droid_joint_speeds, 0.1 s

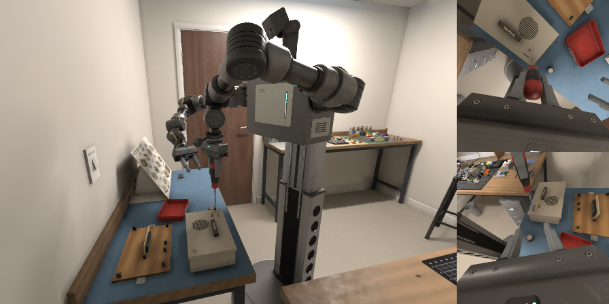R joints 76 60 -104 113 -26 23 -130, 425 -181 202, -6 84 -54, 100 7 -1, 44. L joints 107 -4 -112 109 -64 8 28, 412 -5 234, 2 1 -100, 11 -99 0, 29. Torso joints 887. Base. Camera 762 637 518, -52 -81 -27, -84 54 0

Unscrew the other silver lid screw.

[0.00, -0.01, 0.00, 0.00, 0.00, -0.01, 0.01, 0.60, -0.17, 0.08, 0.21, -0.04, -0.27, -0.05, 2.13, 1.00, 0.000, 0.000, 0.000, 0.00]
